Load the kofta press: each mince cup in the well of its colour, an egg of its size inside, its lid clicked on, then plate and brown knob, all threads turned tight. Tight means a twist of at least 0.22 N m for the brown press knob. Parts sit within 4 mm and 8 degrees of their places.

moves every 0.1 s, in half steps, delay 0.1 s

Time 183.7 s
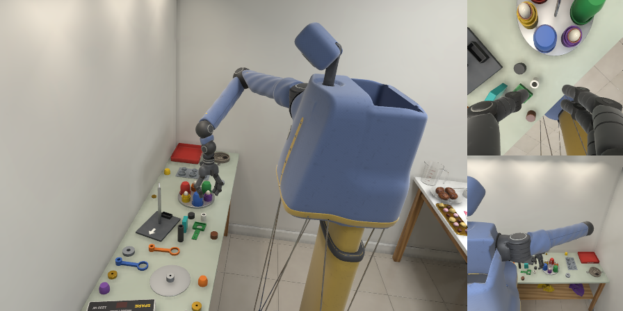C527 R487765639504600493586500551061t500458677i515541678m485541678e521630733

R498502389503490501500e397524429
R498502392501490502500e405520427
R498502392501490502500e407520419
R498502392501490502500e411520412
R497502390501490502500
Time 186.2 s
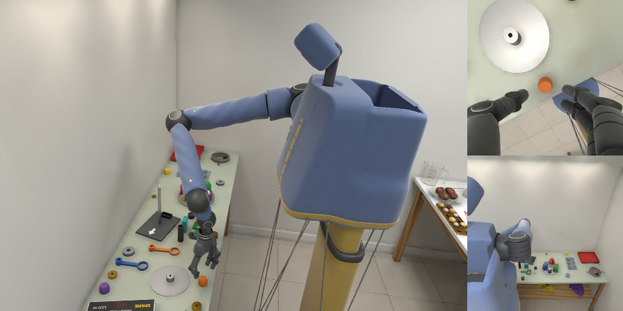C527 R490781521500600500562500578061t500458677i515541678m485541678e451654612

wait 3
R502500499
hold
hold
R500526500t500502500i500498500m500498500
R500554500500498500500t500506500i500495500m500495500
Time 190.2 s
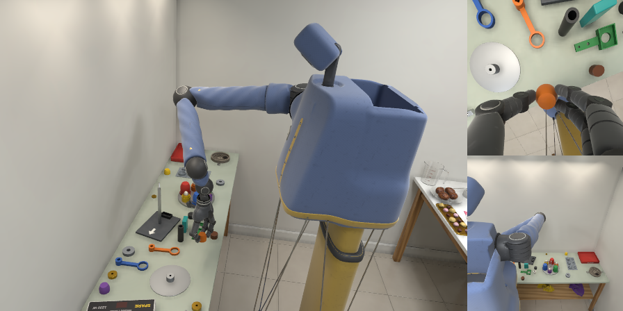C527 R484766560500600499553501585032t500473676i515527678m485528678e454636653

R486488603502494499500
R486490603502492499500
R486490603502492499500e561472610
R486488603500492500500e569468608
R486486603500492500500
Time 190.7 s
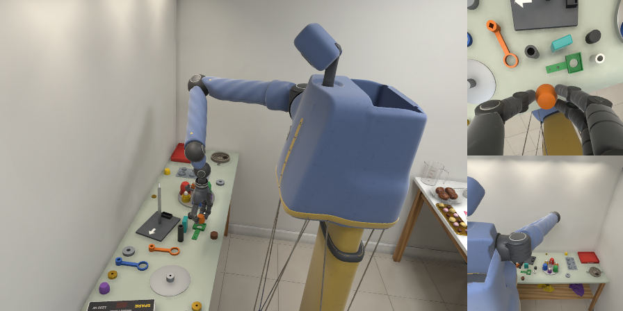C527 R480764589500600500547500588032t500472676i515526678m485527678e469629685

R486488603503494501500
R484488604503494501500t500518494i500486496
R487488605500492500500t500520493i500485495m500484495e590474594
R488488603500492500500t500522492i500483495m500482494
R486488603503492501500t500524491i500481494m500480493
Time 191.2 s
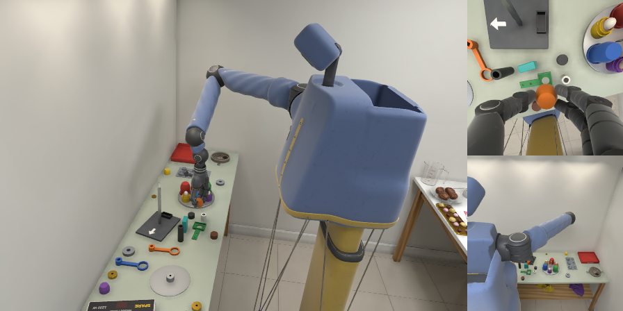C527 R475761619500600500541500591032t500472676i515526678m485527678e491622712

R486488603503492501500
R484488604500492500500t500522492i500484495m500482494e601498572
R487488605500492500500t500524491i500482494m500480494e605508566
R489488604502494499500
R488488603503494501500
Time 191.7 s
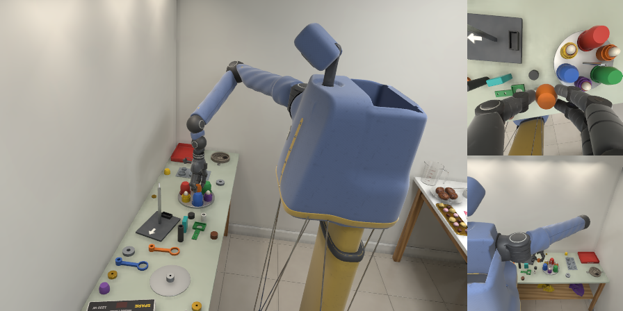C527 R471759649500600500533500594032t500472676i515526678m485527678e517620731

R486492603501492502500t500522492i500484495m500482494
R484494604501492502500t500523491i500483494m500481493
R486504603501492502500t500524491i500482494m500480493
R486512603502492499500e547498520
R486518603502494499500e537500514
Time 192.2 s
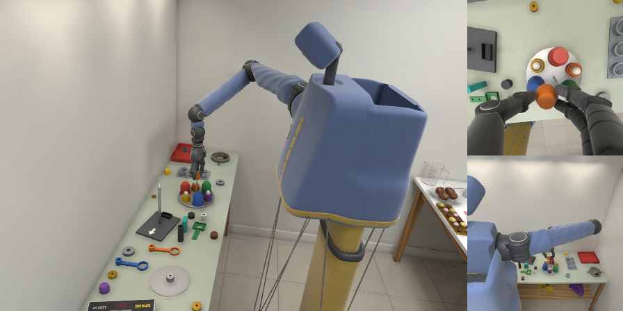C527 R466758678500600500526500596032t500472676i515526678m485527678e538619741

R487524596503494501500e531506510
R493542570501494502500t500522492i500484495m500482494e511510503
R498554538t500519493i500486495m500484495
R501544513t500522492i500484495m500482494
R501526502t500524491i500482494m500480493
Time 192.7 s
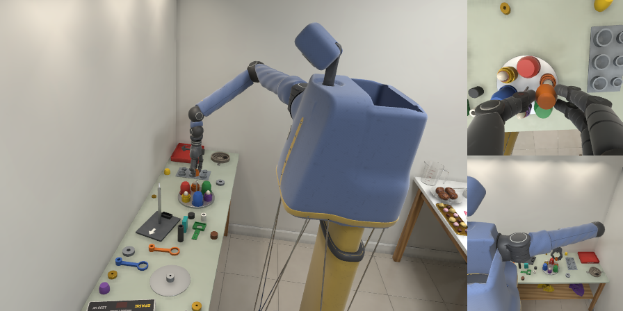C527 R463769700500600499521501598032t500472676i515526678m485527678e542621742

R503510496
R503500496t500519493i500486495m500484495
Rt500517494i500488496m500486495
hold
hold
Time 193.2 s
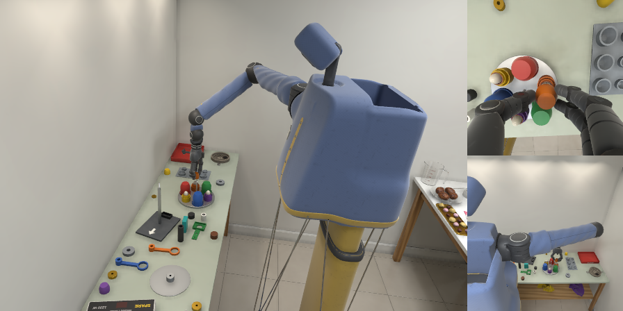C527 R463773701500600500521500598032t500472676i515526678m485527678e541622742

hold
hold
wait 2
R501494497
hold
hold
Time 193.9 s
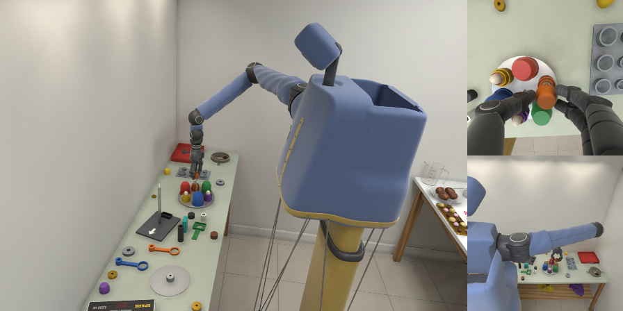C527 R463772700500600500521500598032t500472676i515526678m485527678e541622742

hold
R504520500
R505544502e487532493
R504548500t500518494i500486496m500484496
R504538500t500521493i500484495m500482495
R504522498t500523491i500482494m500481494
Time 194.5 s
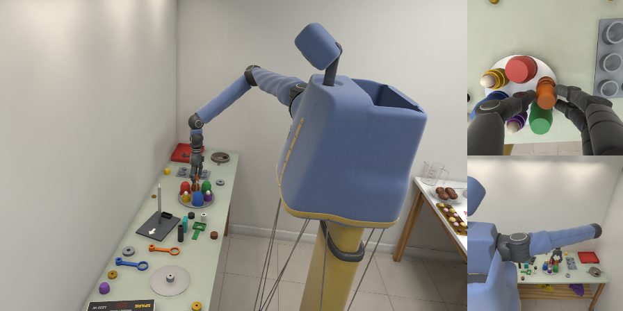C527 R463780701500600500521500598032t500472676i515526678m485527678e539626741

R503510496t500522492i500483494
R503502496t500519493i500485495m500483495
Rt500517495i500487496m500485496
hold
R502498499
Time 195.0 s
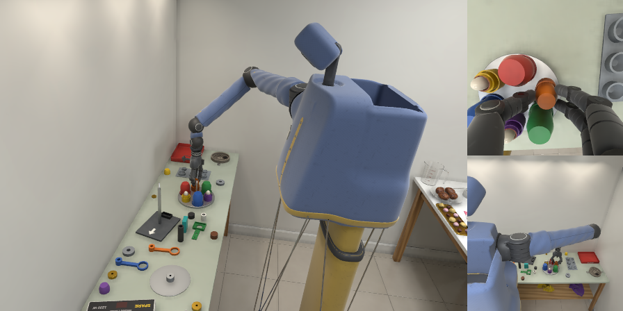C527 R464784701500600500521500598032t500472676i515526678m485527678e538628740

hold
hold
R501504497t500518494
R501512497
R502518499t500520493i500485496m500484495
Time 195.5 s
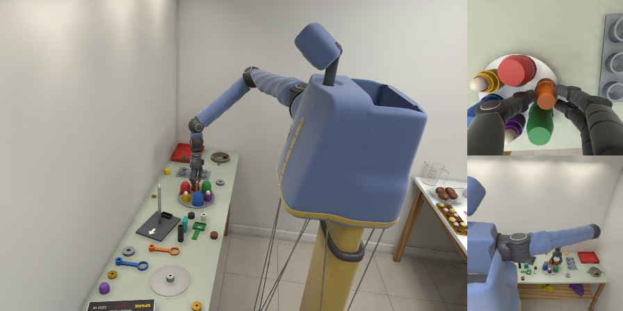C527 R463785701500600500521500598032t500472676i515526677m485527678e538628740

R502522499t500522492i500483495m500481494
Rt500525490i500482494m500480494
hold
R504508500t500524491
R504498500
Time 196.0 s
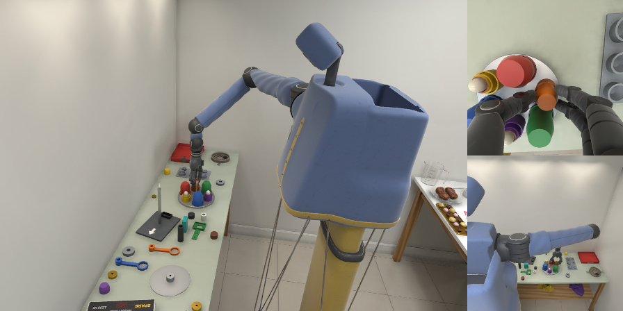C527 R463785701500600500521500598031t500473676i515526677m485527677e537629740

hold
R504500498
hold
hold
R504496498
hold
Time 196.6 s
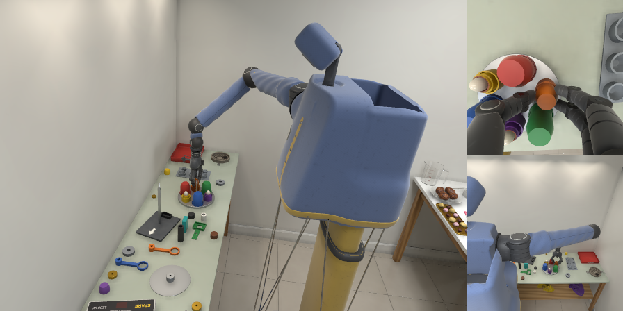C527 R463785701500600500521500598031t500473676i515526677m485528678e537629740

hold
hold
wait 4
Rt500517494i500487496m500485496
Rt500505499i500496499m500496499
R501500497t500499500i500501500m500501500
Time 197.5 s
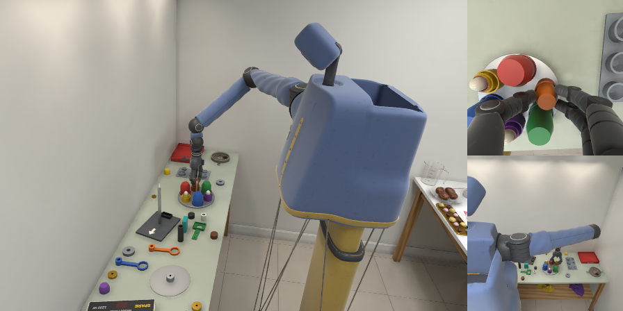C527 R464785701500600500521500598032t500473676i515526677m485528678e538628740

R501502497t500498500i500502500m500502500
Rt500497500i500503500m500503500
Rt500496500i500504500m500504500
Rt500494500i500506500m500505500
hold
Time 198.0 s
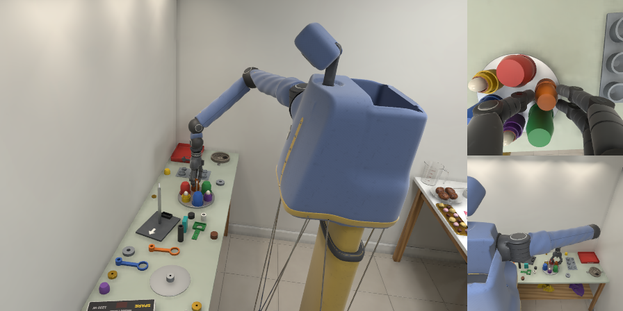C527 R463785701500600500521500598040t500469676i515530677m485531678e537629740

Rm500502500
hold
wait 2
R502490499
R502472499
R498454501500506500500
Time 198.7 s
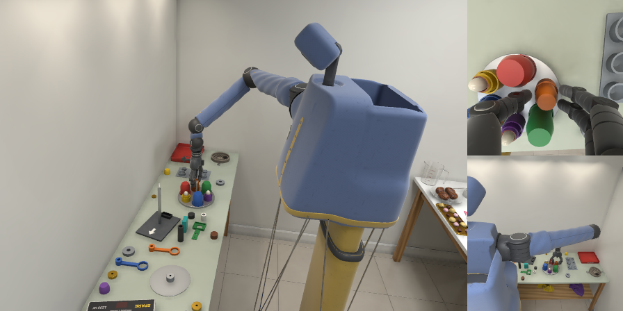C527 R463785701500600500521500598049t500464676i515535678m485535678e538628740

R488442511501524497500
R476442522500544496500
R466454530499556494500
R464472531499558494500
R467482532499558494500e475500491
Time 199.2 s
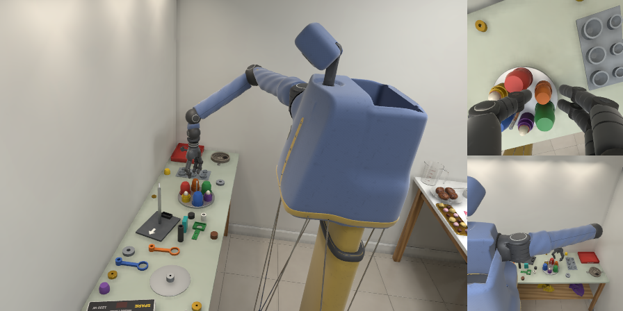C527 R458772706502600499549500587049t500464676i515535678m485535678e540625741

R468486533498558496500e477500492
R466488534498560496500
R468492533498560496500
R467496532498558496500
R467496532496558497500
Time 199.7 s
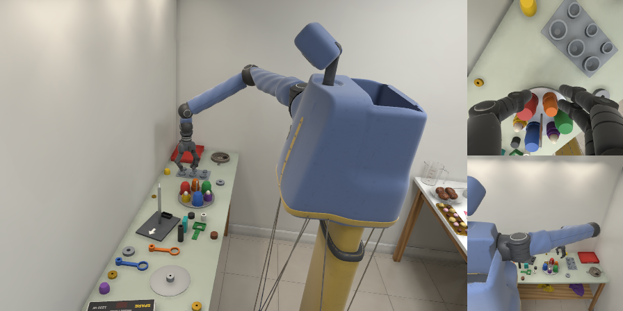C527 R449769715505600494588498547049t500464676i515535678m485535678e535626740

R468496533495558498500
R468496533496558497500
R467496532497558499500
R470496532496560500500e485512494
R471496534496560502500e491510496
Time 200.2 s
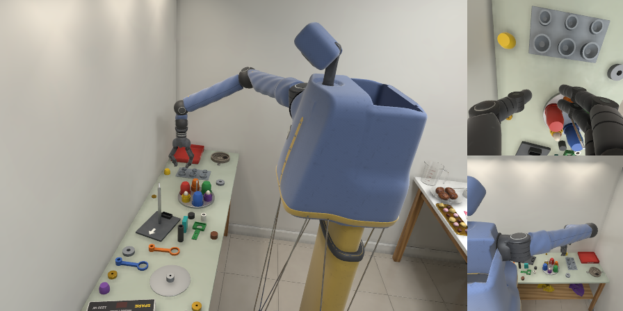C527 R439769725503599488600496492049t500464676i515535678m485535678e532629738

R468494533496558502500e493516495
R470496532495558503500e491514496
R470498532495558503500e493514495
R469496531496558505500e495520498
R469498531497558504500
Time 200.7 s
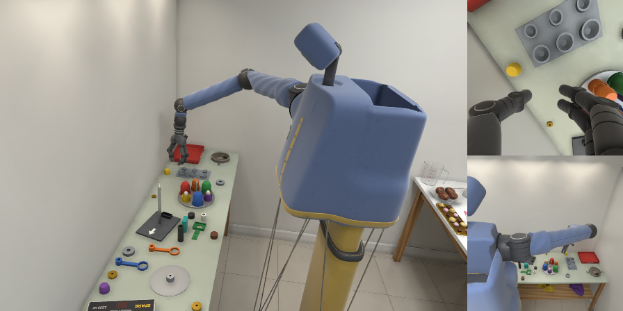C527 R429769734494598483580495440049t500464676i515535678m485535678e532631738

R470506532497558504500
R470514532496560505500
R469528531497560506500
R471536530498556505500
R473534526500550504500
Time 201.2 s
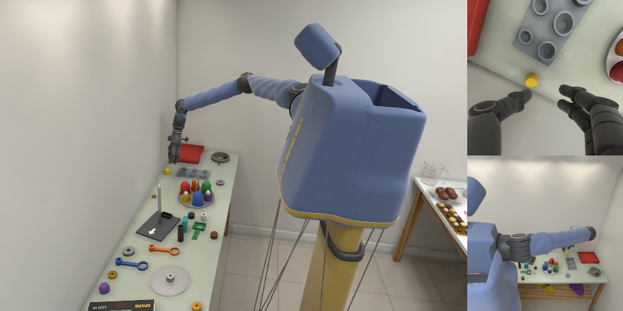C527 R420774744482597486534493406049t500464676i515535678m485535678e532637737

R478530521500544504500
R486518512500530504500
R494508506502516504500
hold
hold
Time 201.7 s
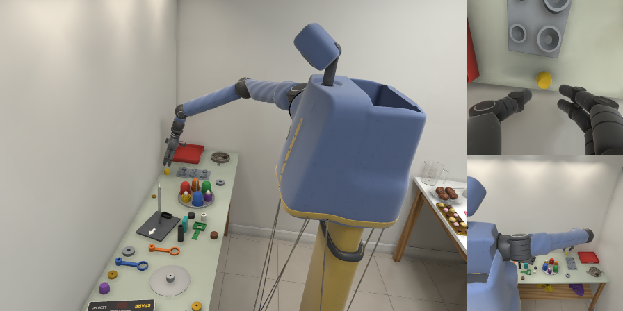C527 R414781750476597493501493400049t500464676i515535678m485535678e530643735

hold
hold
hold
R499524498498500501500
R499554498498502501500
R499564498e464540472
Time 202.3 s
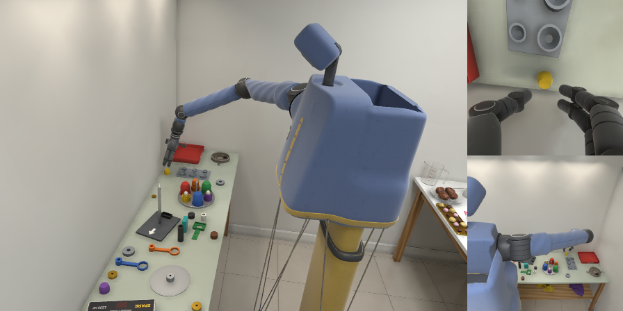C527 R414783750475597493501493400049t500464676i515535678m485535678e529644734

R502556499
R501534497
R504514498
R505502497
hold
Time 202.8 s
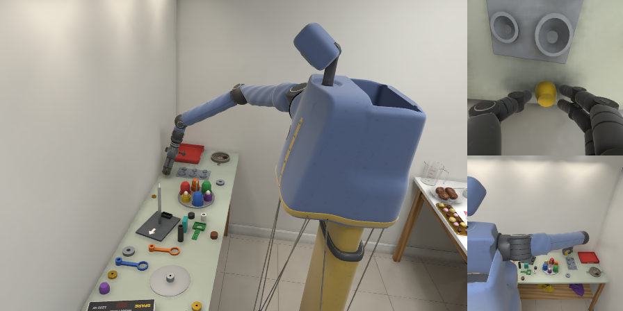C527 R413797750475597493500493400049t500464676i515535678m485535678e524651730

hold
hold
Rt500503500i500497500m500496500
Rt500504500i500496500m500495500
Rt500504500m500495500
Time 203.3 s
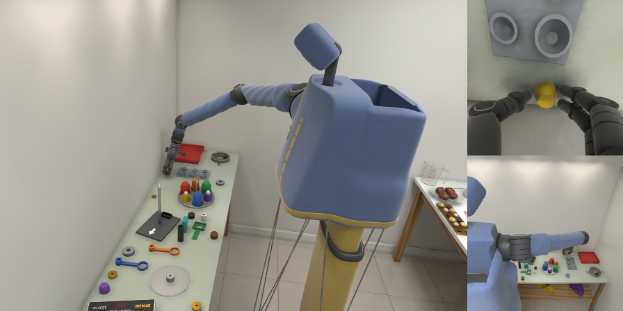C527 R413797750475597493500493400048t500464676i515534678m485534678e524651730

Rt500504500i500496500m500495500
Rt500504500i500496500m500495500
Rt500504500m500495500
Rt500504500i500496500m500495500
Rt500501500i500501500m500499500
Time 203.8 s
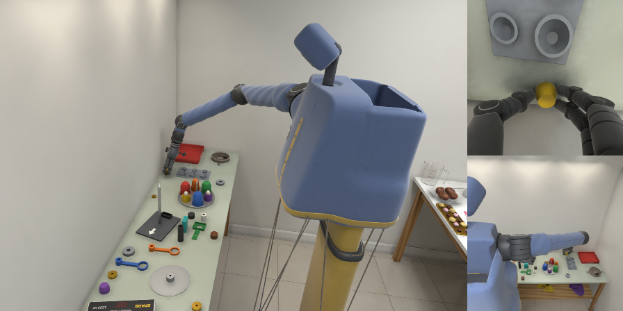C527 R413797750475597493500493400035t500470676i515529678m485527678e524651730

Rt500509497i500494498m500493497
Rt500518493i500487496m500486495
R501492497t500525490i500481494m500481493
R501474497t500523491
R503452496m500481494
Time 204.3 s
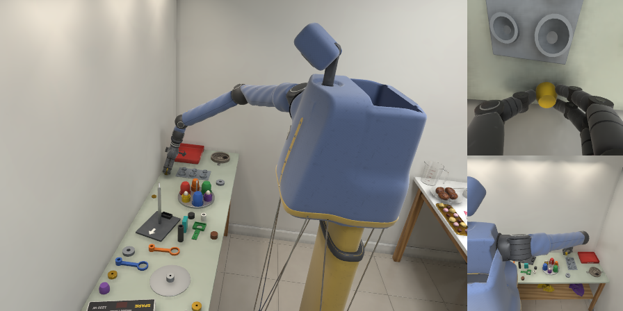C527 R413796749475597493500493400031t500473675i515527677m485525678e524651730

R509426491500502500500
R514408481500506500500
R523406462500514500500
R529420445499520498500
R534436429499526498500
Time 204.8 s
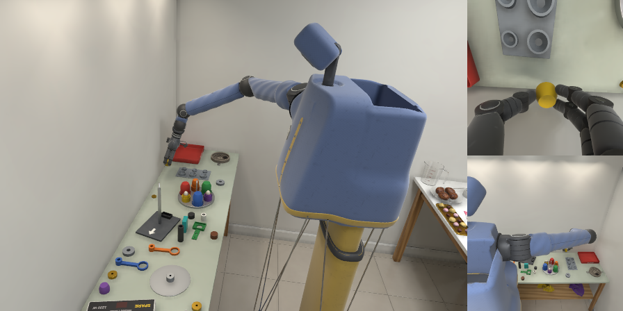C527 R416776744474596496492494401031t500473675i515527677m485525678e535641737

R539454417497530499500e534478516
R545474411497532499500
R547486411500532500500
R547492406499532498500
R548492408499534498500
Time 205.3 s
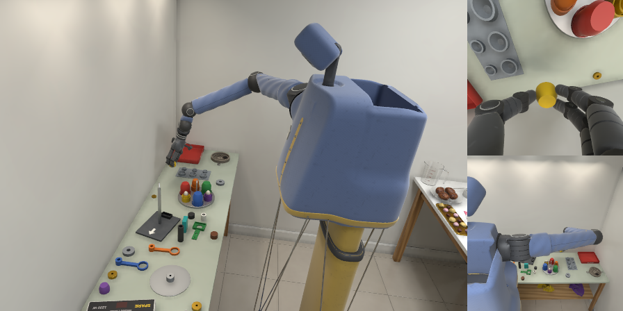C527 R428767721474596504463494407031t500473675i515527677m485525678e546635742

R547490411499534498500
R548490408497534499500
R544492410497532499500e483506493
R546492409499534498500e475508491
R546490409501534497500e468516488
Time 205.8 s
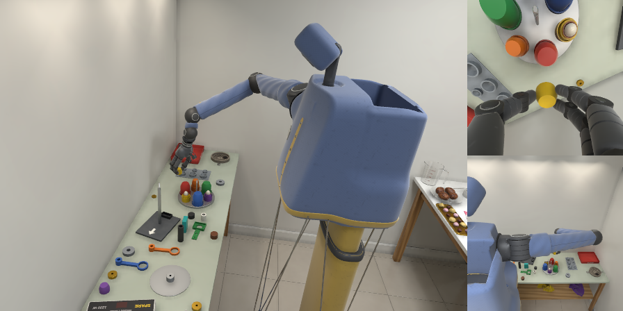C527 R441765697476597511435493424031t500473675i515527677m485525678e545636742

R546490409500534500500e464518483
R546492409500534500500e454518479
R543498412499532498500
R532520434501524497500
R520544462501514497500
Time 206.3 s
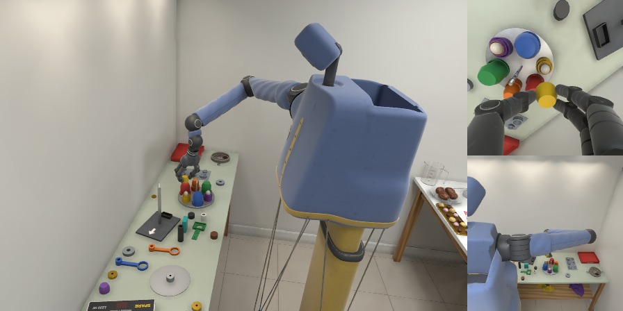C527 R453764673480596517415492447031t500473675i515527677m485525678e535641737

R508542482499506498500
R504524495
R504508498
hold
hold
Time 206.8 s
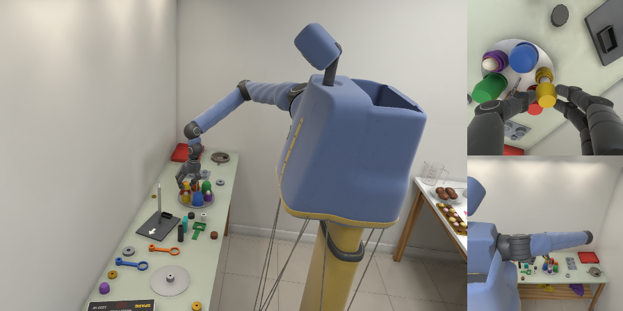C527 R454772670482597518413493451031t500473675i515527677m485525678e530646734

hold
R501496497
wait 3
R502520499
R502542499
R502544499
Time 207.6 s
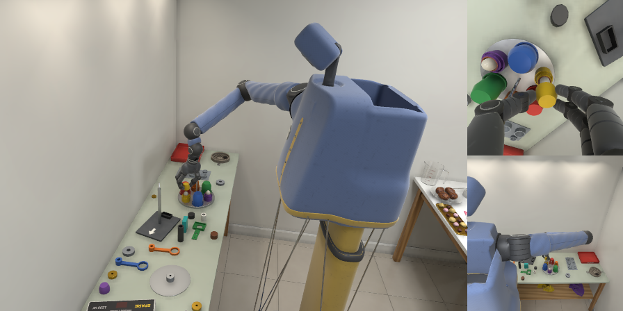C527 R454774670482597518413493451031t500473675i515527677m485525678e530647734

R500532500
R502522499
R502512499
R503504496
hold
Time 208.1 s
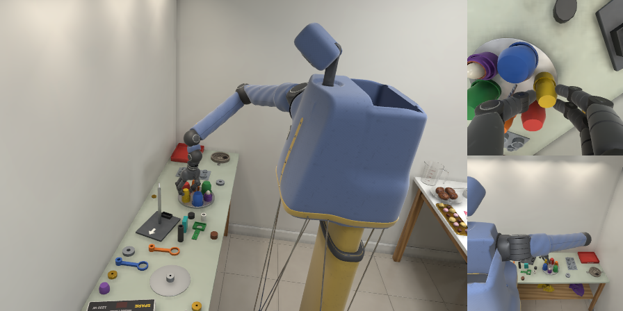C527 R454783671482597518413493451031t500473675i515527677m485525678e529651733

hold
hold
R502506499
R502514499e496502497
R504520498
R504524498
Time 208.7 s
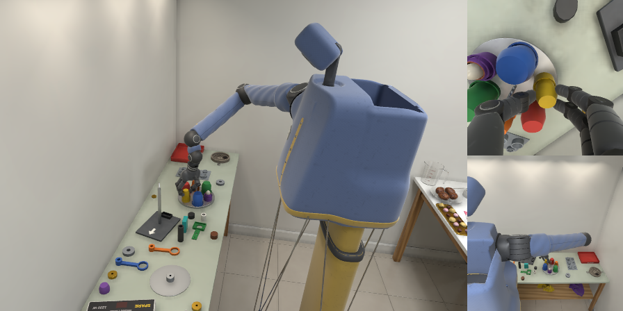C527 R454784671482597518413493451031t500473675i515527677m485525677e529651733

hold
hold
R504512498
R504502498
R504502498
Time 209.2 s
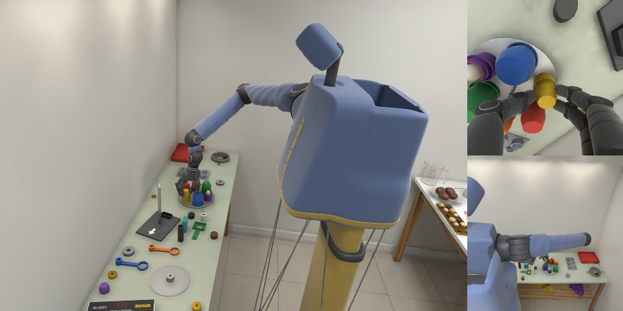C527 R454784671481596518413492451031t500472675i515526676m485524677e529651733

R504502498
hold
hold
R504496498500500500500
hold
hold
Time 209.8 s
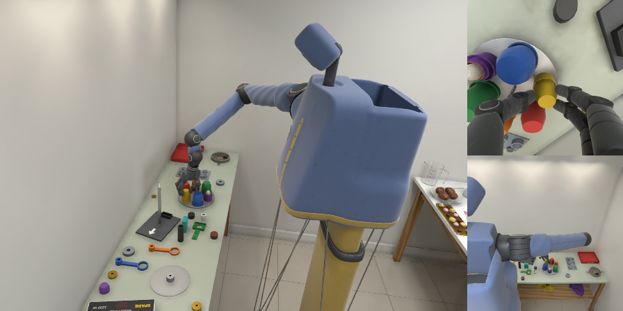C527 R454784671481597518413492451031t500473675i515527677m485525677e530651733

hold
hold
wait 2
R502496499
Rt500516495i500487497m500487496
R501502497t500505499i500496499m500496499
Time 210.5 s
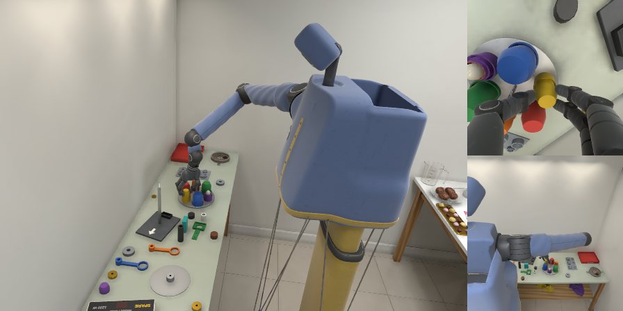C527 R454784671481597518413492451031t500473675i515527677m485525677e530651733

R501504497t500499500i500501500m500501500
Rt500498500i500502500m500502500
Rt500498499i500504500m500504500
Rt500496500i500505500m500505500
Rt500494500i500505500m500508500
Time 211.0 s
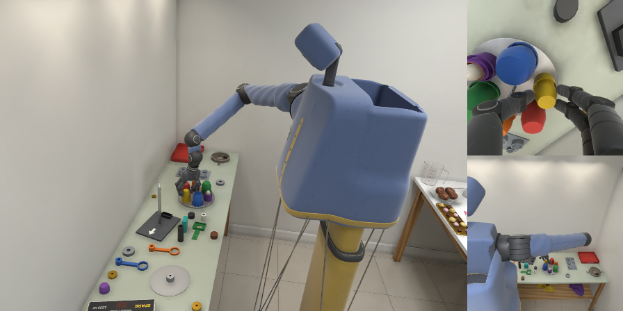C527 R454784671481597518413492451038t500469675i515530677m485528677e529651733

R503498496t500495501i500503501
Rt500498501i500502501
Rt500499501
R502490499
R502472499
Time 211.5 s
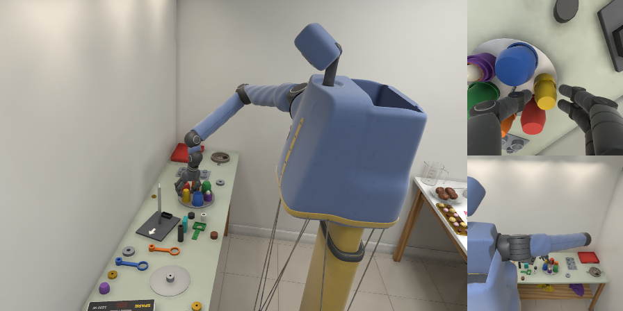C527 R454785671482597518413493451049t500464676i515535678m485535678e529651733

R503452489
R509436458502496499500
R514434431502490499500
R515454407501486497500e457504480
R513474395499484498500e442512465
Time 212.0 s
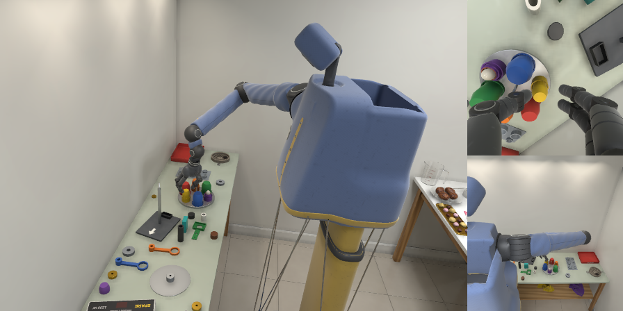C527 R456771660480597517416492447049t500463677i515535678m485535678e527649732

R510488390501484497500e429516457
R506492387501484497500e411500446
R504494386499484498500e397472438
R498494389500484500500e393462429
R494492389500484500500e395464421
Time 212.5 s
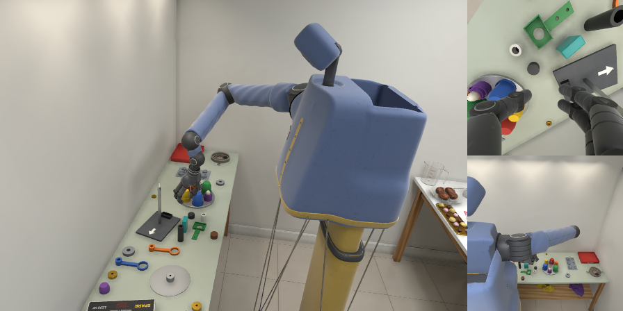C527 R457769630479597514425493434049t500463677i515535678m485535678e504648718

R489492392499484498500e406472417
R482492392499484498500e410470410
R478494393499484498500e417472407
R473494392499484498500e430490410
R470494396499484498500e447506420
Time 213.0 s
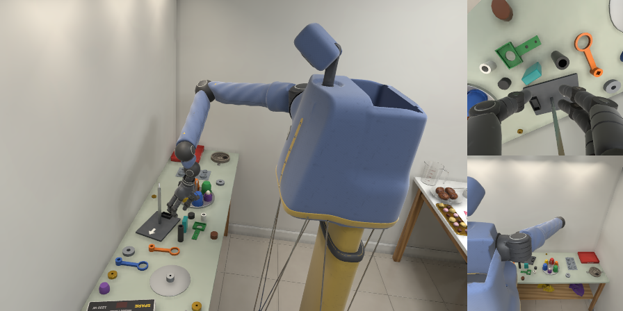C527 R453768600478597510436494423049t500463677i515535678m485535678e476639692

R466494396499484498500e453510423
R459496397500484500500e455508418
R457498401500484500500e461510421
R452498401498482501500e467508423
R450500404498484501500e471508427
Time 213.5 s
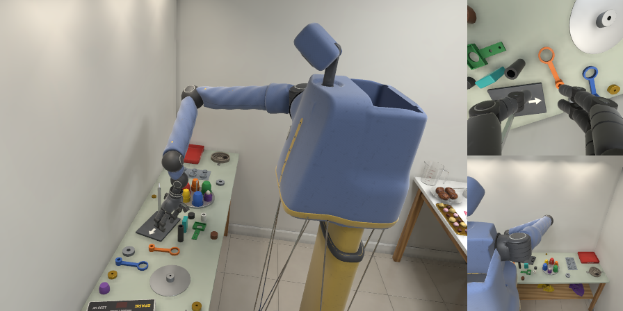C527 R441768572478597507449495414049t500464677i515535678m485535678e461641667

R446500406498484501500e474508428
R444500405500484500500e475506429
R443500408500484500500e478506427
R439498410498484501500e481502428
R438498411498482501500
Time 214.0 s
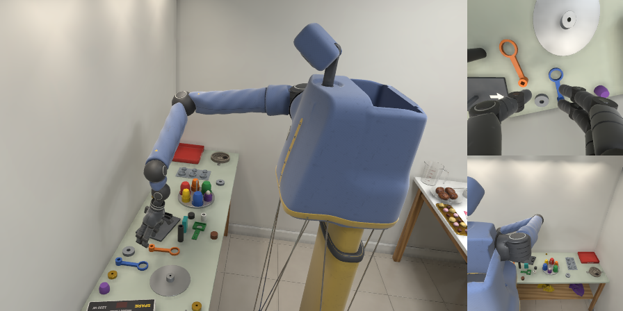C527 R425769547478597503463495407049t500464677i515535678m485535678e453642645

R435498415498482501500
R433500416498484501500
R431500417498484501500e490502419
R432504418501484502500e494508419
R433516423501484502500e500528418
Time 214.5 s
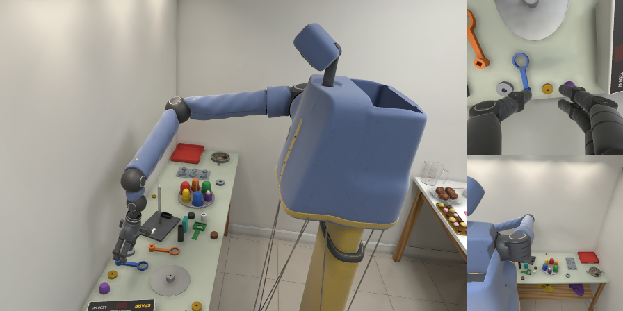C527 R406769523479598499478495403049t500463677i515535678m485535678e449643622

R436534430498486501500e504536416
R449544444498488501500
R461546458499490503500
R476534472
R490518485499498503500
